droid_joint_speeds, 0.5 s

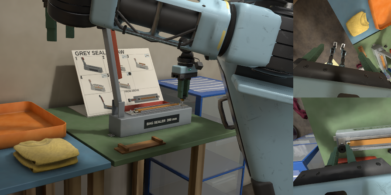R joints -48 57 65 117 77 -90 -146, 210 -592 118, 1 0 -100, 60 80 1, 23. L joints 119 9 -71 76 -85 112 -110, 496 20 379, 0 0 -100, 0 -100 0, 110. Torso joints 464. Base. Camera 177 868 441, 12 -97 -23, -99 -13 4

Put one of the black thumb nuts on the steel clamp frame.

[0.01, 0.01, -0.09, -0.03, -0.04, 0.07, 0.00, 0.84, 0.00, 0.00, 0.00, -0.01, 0.00, 0.00, 0.00, 0.00, 0.000, 0.000, 0.000, 0.000]
